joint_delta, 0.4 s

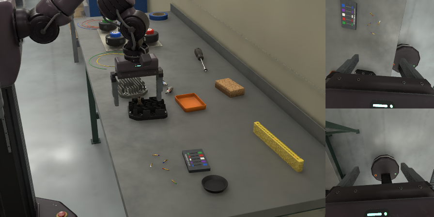R joints 149 -13 -142 79 -26 67 -165, 509 57 223, 0 0 -100, 0 -100 0, 110. L joints -5 132 -3 105 -69 38 113, 404 463 164, 0 0 -100, 0 -100 0, 110. Torso joints 665. Camera 1447 267 673, -86 22 -45, 25 97 -1

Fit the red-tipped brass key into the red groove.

R508500500494497514496500 L506509502496492513495500 T464
